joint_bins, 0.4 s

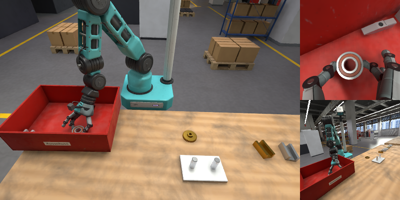R joints 40 31 145 -9 -35 71, 381 -245 38, 57 -30 -77, -41 -91 5, 44, tips 0 -31 121, 19 65 122, 0 28 123, -19 65 122. Camera 824 60 583, -77 1 -64, -2 100 3

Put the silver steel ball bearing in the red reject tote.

129 141 128 126 116 124 70 128 128 128 128 128 128 128 128 128 128 128 128
